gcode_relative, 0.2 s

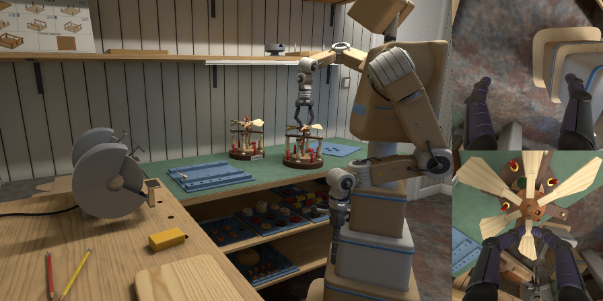R 350 -359 1004, -4 5 -100, -98 -18 3, 6, tips 0 -10 145, 0 12 145. L 130 290 705, 0 0 -100, 0 -100 0, 126, tips 0 75 146, 0 -74 147. Base. Camera 103 1249 1263, 39 -89 -24, -92 -39 -1

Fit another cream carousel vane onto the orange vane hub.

T1 G91 G1 X0.5 Y0.0 Z-6.1 A0.1 B0.0 C-0.8 S0.0
